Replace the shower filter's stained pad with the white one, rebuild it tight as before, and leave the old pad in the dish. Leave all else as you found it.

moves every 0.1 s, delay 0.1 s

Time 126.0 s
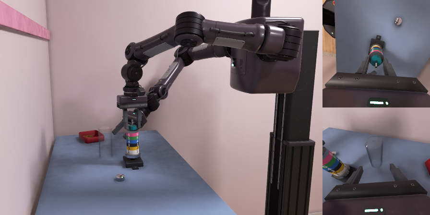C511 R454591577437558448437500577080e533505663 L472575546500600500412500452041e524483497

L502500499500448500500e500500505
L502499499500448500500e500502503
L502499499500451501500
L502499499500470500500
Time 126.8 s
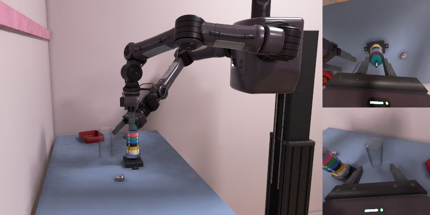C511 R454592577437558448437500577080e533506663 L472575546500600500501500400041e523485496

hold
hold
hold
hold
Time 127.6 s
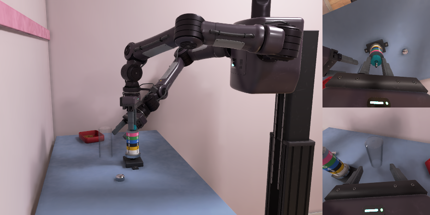C511 R454592577437558448437500577080e533506663 L472575546500600500467500406031e524483497

L502500499500554500500
L502500499500553500500e502488509
L501500499500553500500
L501500498500553500500
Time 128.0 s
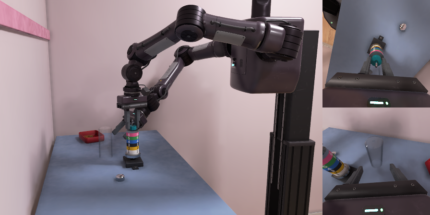C511 R454592577437558448437500577080e533506663 L472575546500600500413500451031e524478499

L501500498500553500500
L501500498500553500500e501497506
L501500498500553500500e500500505
L501500498500553500500e499503504
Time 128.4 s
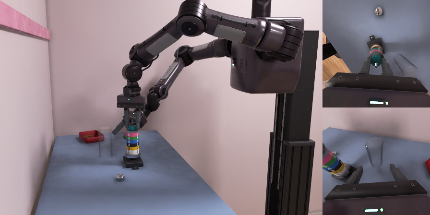C511 R454592577437558448437500577080e533506663 L472575546500600500405500531031e525474501

L501500498500554500500e499503504
L501500498500553500500e499503504
L501500499500553500500e499504504
L501500499499553500500e499505505
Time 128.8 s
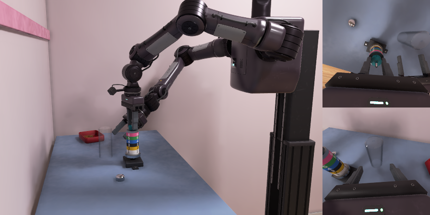C511 R454592577437558448437500577080e533506663 L472575546500600500468500595031e526473501

L501500499499553500500e499505505
L500500499500553500500e500502504
L500500499500554500500e500501504
L500500499500554500500e500501504
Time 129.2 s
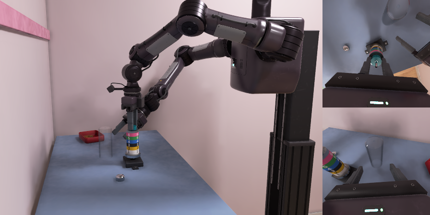C511 R454592577437558448437500577080e533506663 L472575546500600500538500592031e526474501

L501500499500553500500e499504503
L501500499500553501500e499504502
L501500499500554501500e499503503
L501500499500554501500e499502505
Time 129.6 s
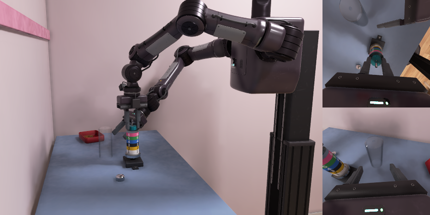C511 R454592577437558448437500577080e533506663 L472575546500600500594500535031e526474501

L501500499500553501500e499502505
L501500499500553501500e499503504
L501500500500553501500
L501500500500554501500
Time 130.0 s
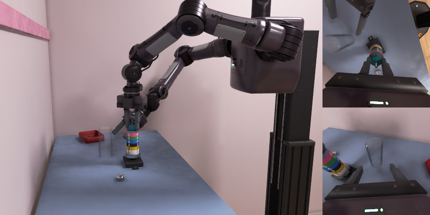C511 R454592577437558448437500577080e533506663 L472575546500600500589500455031e526473501

L501500499500550500500
L501499499500531500500
hold
hold
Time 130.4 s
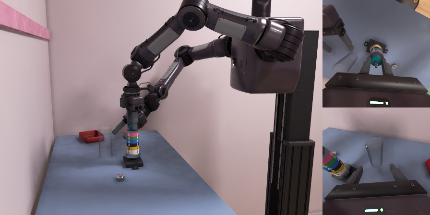C511 R454592577437558448437500577080e533506663 L472575546500600500549500413031e527469505

hold
R497500496 L501499499500500500510
R492503492
R485506485
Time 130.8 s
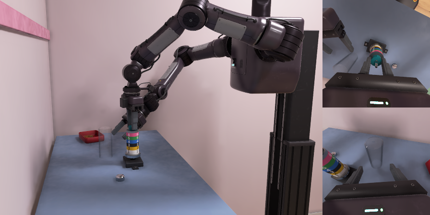C511 R452592576437558448437500577080e533506662 L472575546500600500549500413031e527469505

R479508480
R478508479
R480507482 L502500499
R485503487
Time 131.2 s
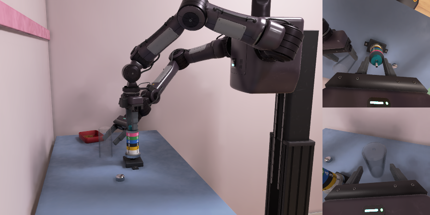C511 R442596567437558448437500577080e525511651 L471575546500600500549500413041e527469505

R492500491500500501474 L503499499500496501500
R497499495 L503499499500478501500
L502499499500458500500
L501500499501449500500
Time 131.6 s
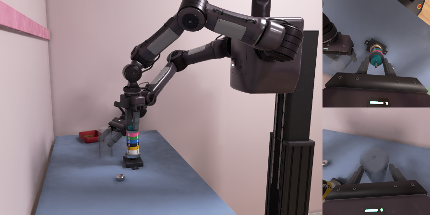C511 R439597565437558448437500577069e523512648 L472575546500600500569500427041e527469504

L501500499501448500500
L501499499500448500500
L501499499500448500500
R502500500500500500497 L502500499500448500500
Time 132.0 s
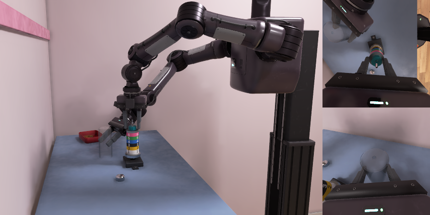C511 R439597564437558448437500577057e523512648 L472575546500600500600500509041e525477499

R502500500500500500497 L502500499500448500500
R502500500500500500497 L502499499500448500500
R501500500500500500497 L501499499500448500500
L502499499500448500500e499507502
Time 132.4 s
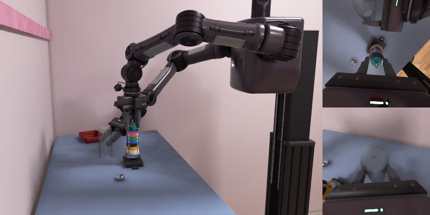C511 R439596565437557448437500577057e523512648 L472575546500600500570500572041e524482497

R501500499 L502500499500448500500e500500504
L501499499500448501500
L501499499500448501500e499504504
L501500498500447500500e500498506
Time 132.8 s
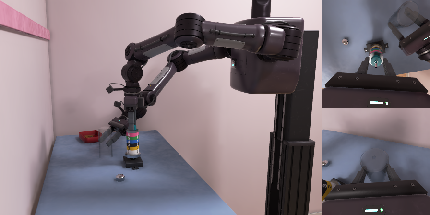C511 R439596565437557448437500577057e523512648 L472575546500600500496500600041e524484497

L501499499500447500500e500499506
L502499500500448500500e500502503
L502499500500448500500e500501503
L502499499500448500500e500501503
